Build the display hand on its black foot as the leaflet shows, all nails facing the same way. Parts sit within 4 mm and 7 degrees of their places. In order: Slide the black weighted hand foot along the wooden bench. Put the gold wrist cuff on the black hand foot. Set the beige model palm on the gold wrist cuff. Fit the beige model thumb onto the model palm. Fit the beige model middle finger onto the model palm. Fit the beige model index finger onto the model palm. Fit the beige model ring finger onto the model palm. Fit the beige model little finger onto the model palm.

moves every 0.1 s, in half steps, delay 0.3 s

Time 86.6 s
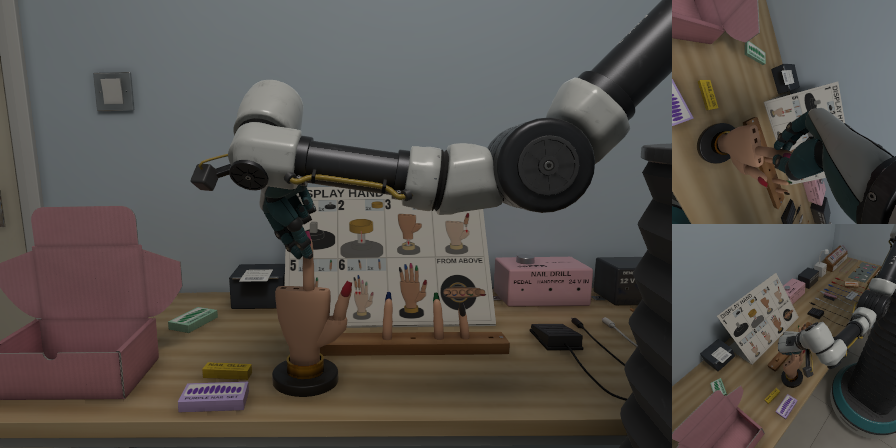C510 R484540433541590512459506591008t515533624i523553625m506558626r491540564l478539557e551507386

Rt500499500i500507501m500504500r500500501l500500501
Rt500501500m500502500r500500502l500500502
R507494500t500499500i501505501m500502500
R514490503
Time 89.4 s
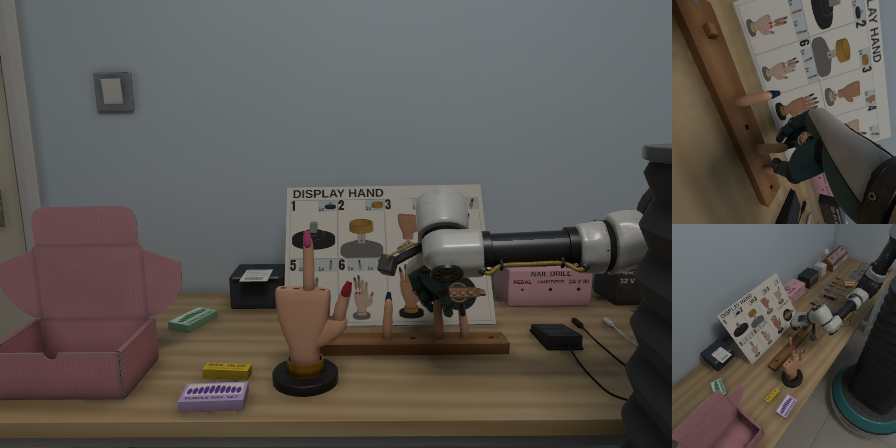C510 R542575461541590517462500593024t515527624i524566626m506566625r491540566l478539559e608527405

hold
R499498498
hold
R497498499
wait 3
R497498495
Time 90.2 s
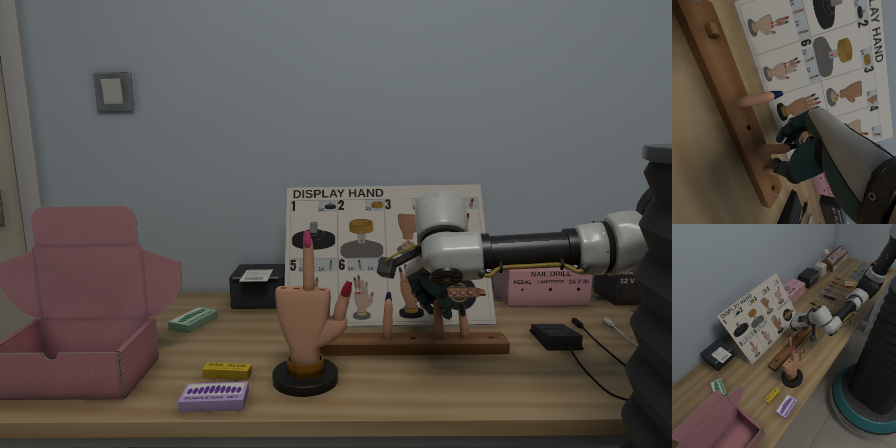C510 R542575461541590517462500593024t515527624i524566626m506566625r491540566l478539559e608527405

R493498493
R490496490
R490496490
hold
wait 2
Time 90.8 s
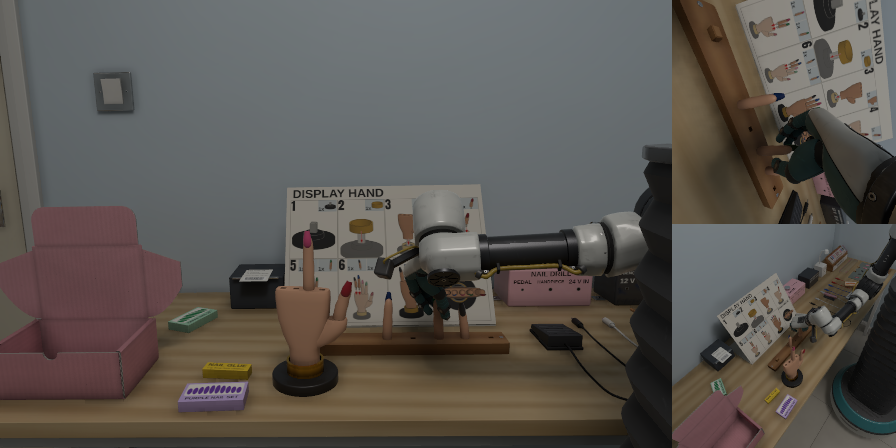C510 R540575460541590517462500593024t515527624i524566626m506566625r491540566l478539559e606527404

Rt500504501i500494500m500495500
hold
Rt500505500i500494500m500495500
Rt500506500i500493500m500495500
Rt500506500i500494500m500495500
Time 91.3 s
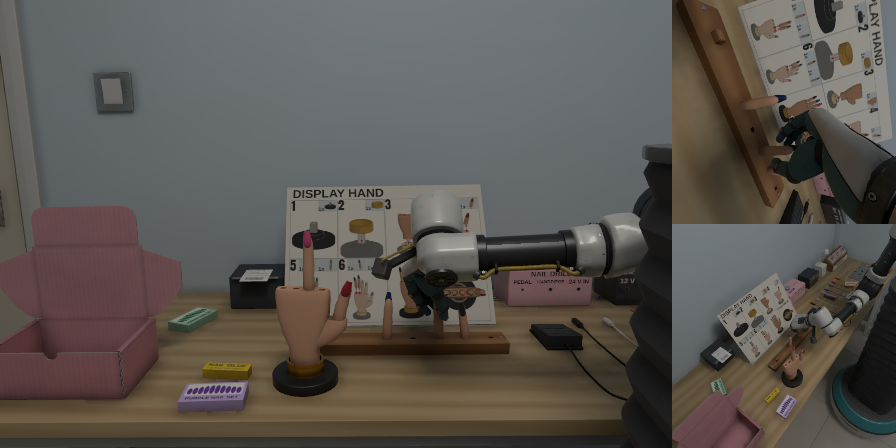C510 R540575460541590517462500593020t515529625i524564626m506564626r491540566l478539559e606527403

Rt500505500i500493500m500495500
Rt500502499m500499499
Rt500503499i499498499m500499499r499500499l501500499
hold
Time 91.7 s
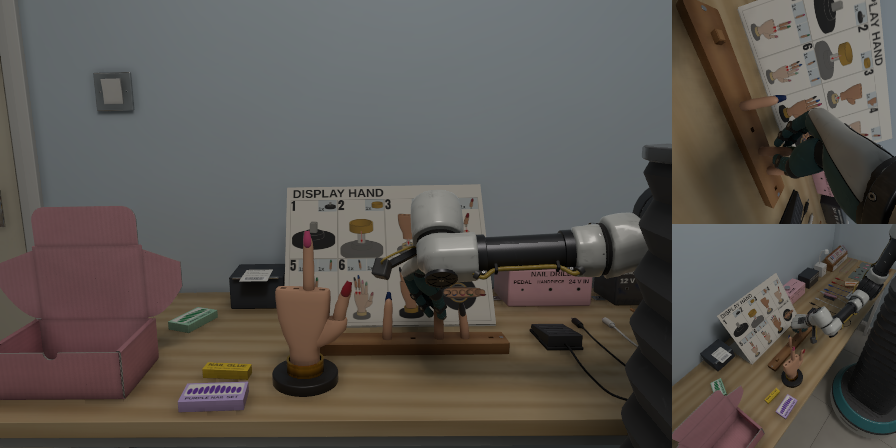C510 R540575460541590517462500593009t515534625i524556626m506559626r491540566l478539559e606527403

Ri499500499m500498499r500500498l501500498
Rt500503499
hold
hold
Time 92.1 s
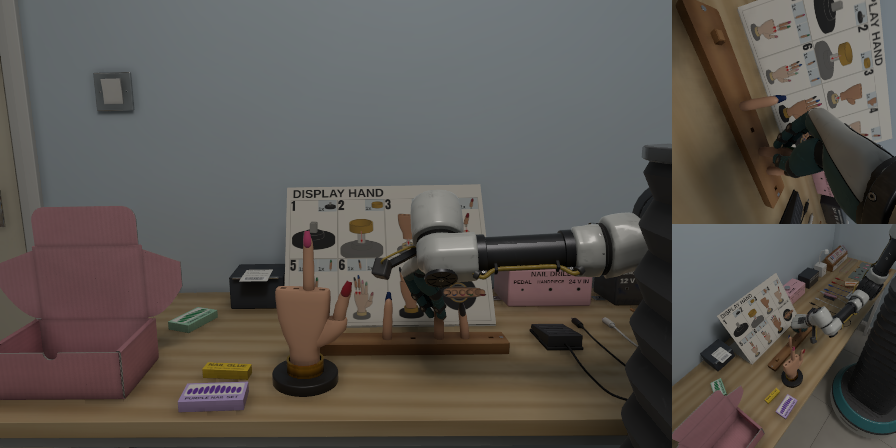C510 R540575460541590517462500593008t515534625i524556626m506559626r490540565l479539558e606527403

R499494498
R499488498
R499478498
R499470496
R498460497500496500500
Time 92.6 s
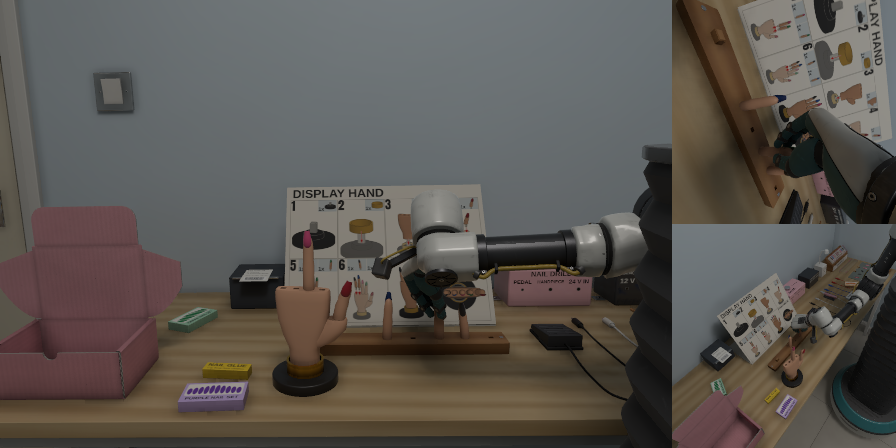C510 R540574460541590517462500593008t515534625i524556626m506559625r490540564l479539557e606527404

R494450495500490500500
R488440489500476500500
R480430482500464500500
R474424479500452500500
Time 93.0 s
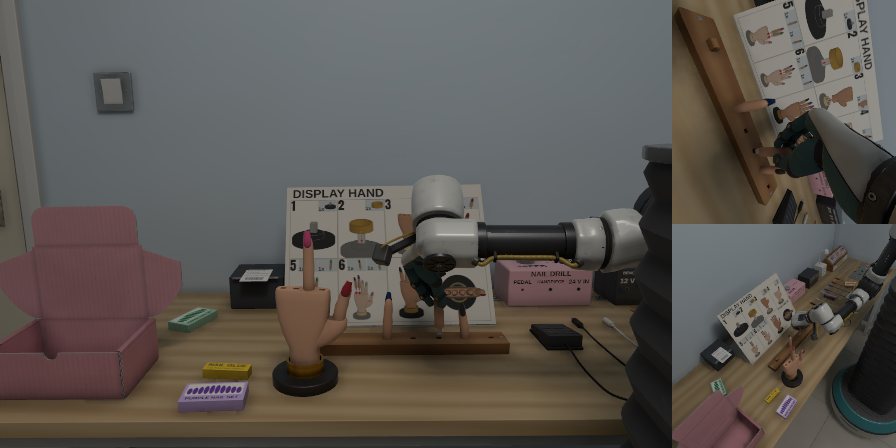C510 R539567459540590518459500591008t515534625i524556626m506559625r490540564l479539557e607527405

R470420477500444500500
R469418475500440500500
R469418475500440500500
R469422475498440501500
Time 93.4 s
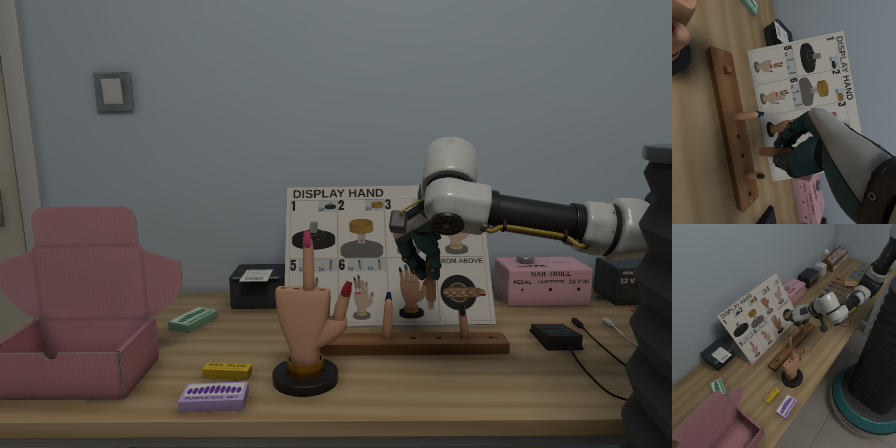C510 R534553456532590529433500575008t515534625i524556626m506559625r490540564l479539557e610527405

R470430477498440501500
R470446477498440501500
R470464477500440500500
R469482475499440498500
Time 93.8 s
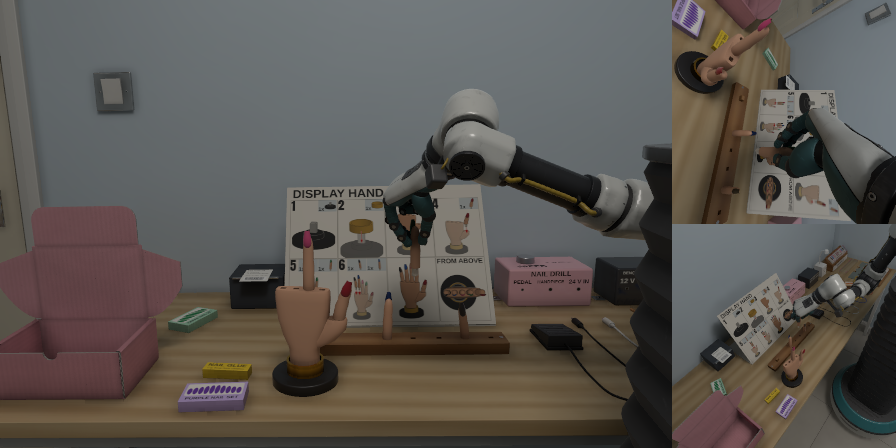C510 R527537452517590539409500541008t515534625i524556626m506559625r490540564l479539557e613525412

R467490476497438499500
R468496478498440501500
R469500480498440501500
R469500480497440499500
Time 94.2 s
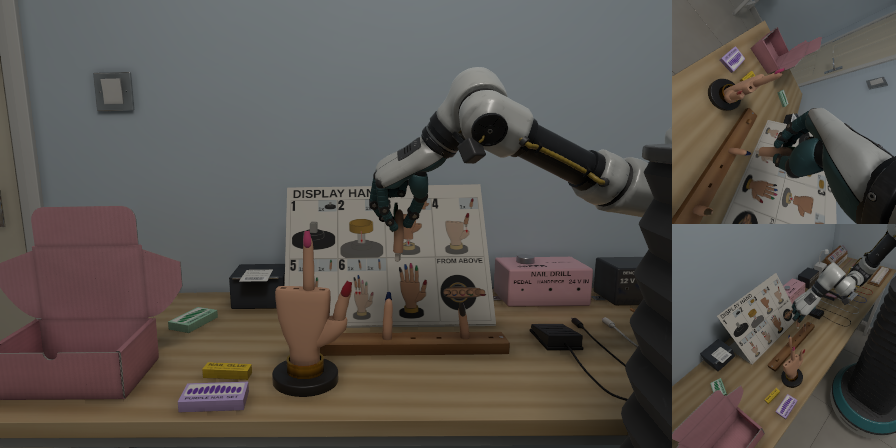C510 R521533448500590543400500499008t515534625i524556626m506559625r490540564l479539557e617519425

R469500480497440499500
R467498479497440499500
R466498482498442501500
R466498482498440501500
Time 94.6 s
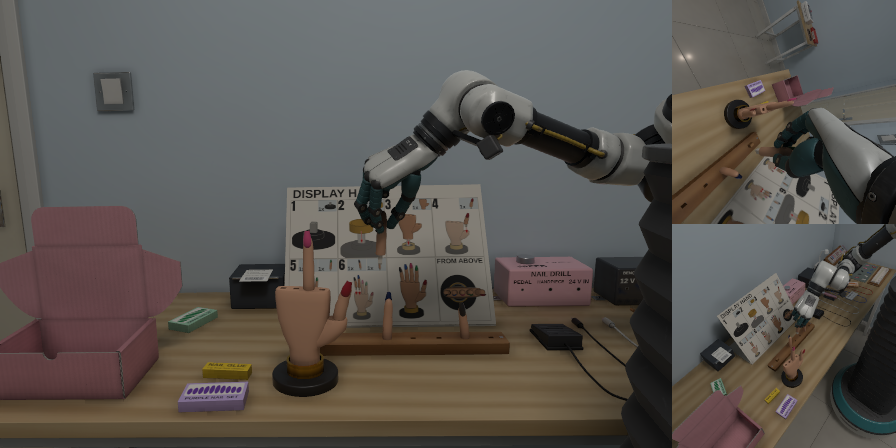C510 R514533444483591538409501458008t515534625i524556626m506559625r490540564l479539557e620508440

R466498482499440498500
R466498482499440498500
R466498482499440498500
R466498482499440498500
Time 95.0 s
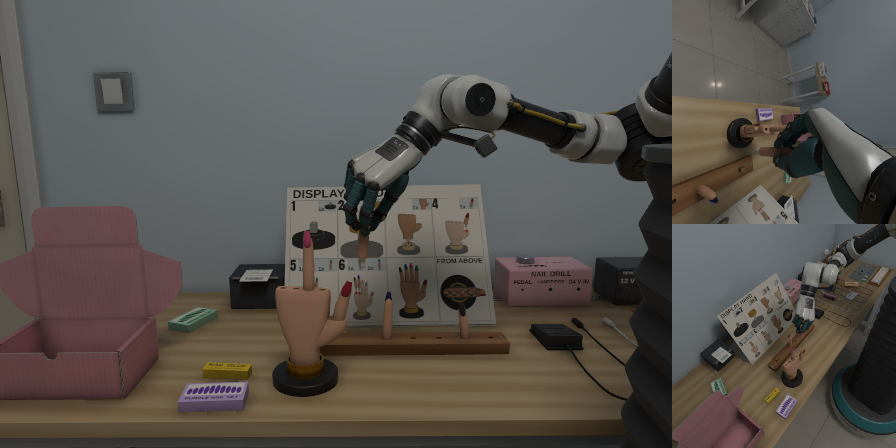C510 R507533440469591528434501425008t515534625i524556626m506559625r490540564l479539557e614503446

R465498480500440500500
R465498480498438501500
R466496482499440498500
R467496484499444498500
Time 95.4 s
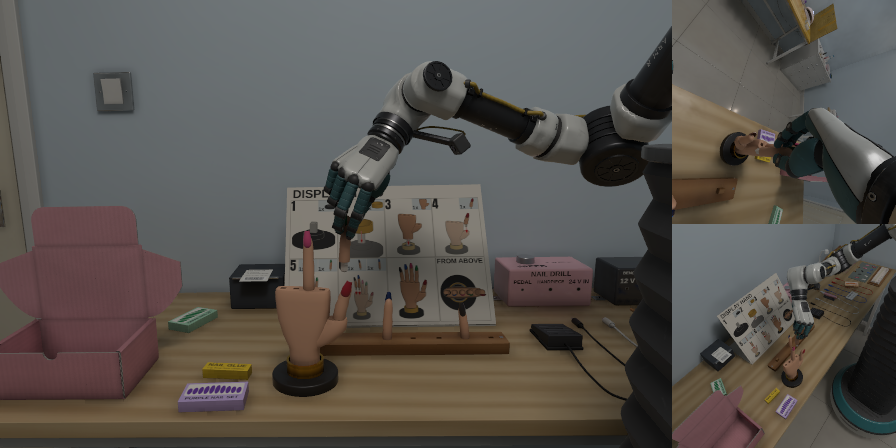C510 R500533436461591513470501405008t515534625i524556626m506559625r490540564l479539557e599506443

R472498483500450500500
R479506487500462500500
R489514491502476499500
R497516495502488499500
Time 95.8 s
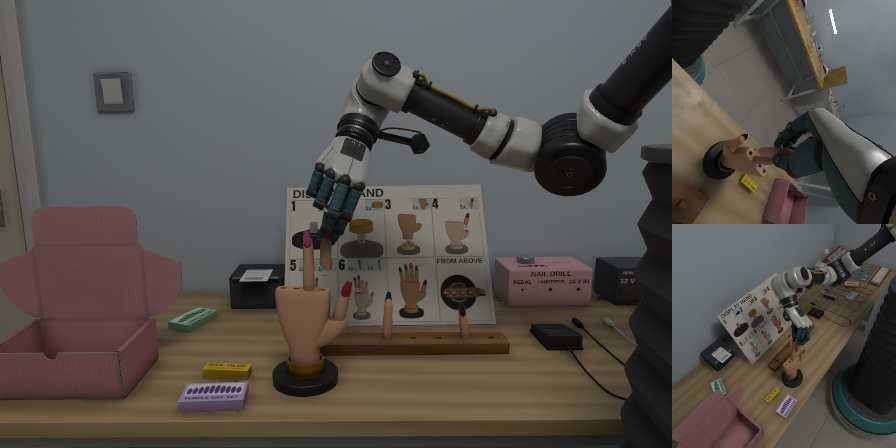C510 R493533432460591496509500400008t515534625i524556626m506559625r490540564l479539557e580507436

R501512497
hold
R502500499
hold
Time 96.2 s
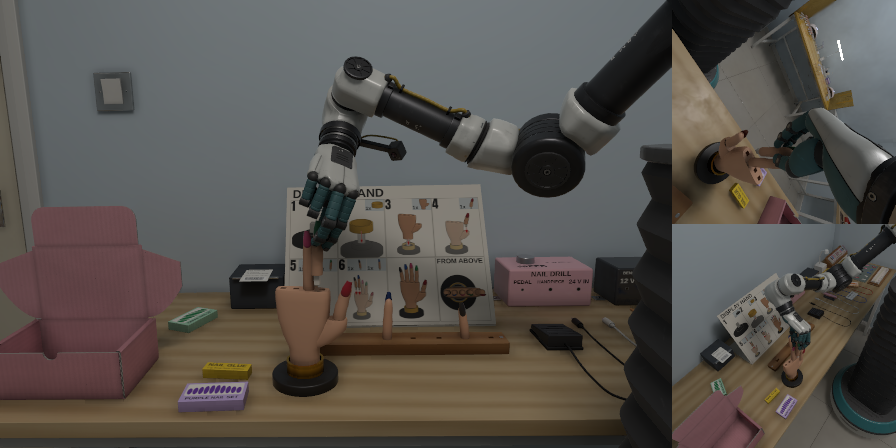C510 R492536431461592491521500402008t515534625i524556626m506559625r490540564l479539557e574507432

hold
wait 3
R505496497
hold
hold
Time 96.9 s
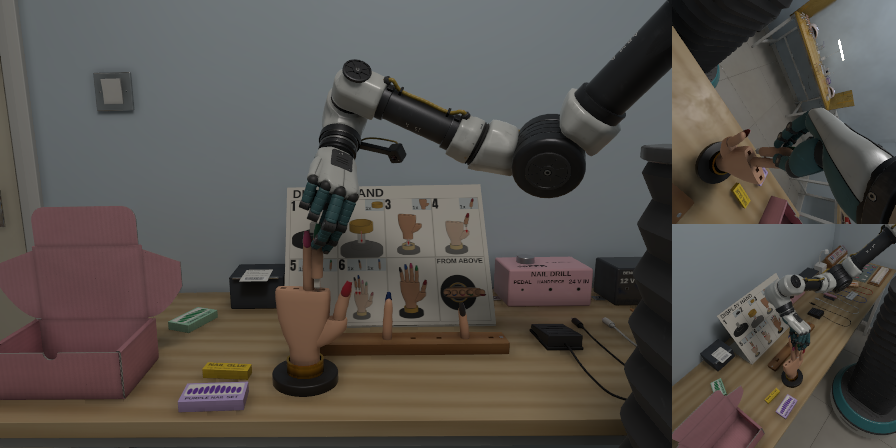C510 R492537431461592492521500402008t515534625i524556626m506559625r490540564l479539557e574507432

hold
R502496499501500502500
R506496501504500502500
R508496504506500501500
R511496505507500500500
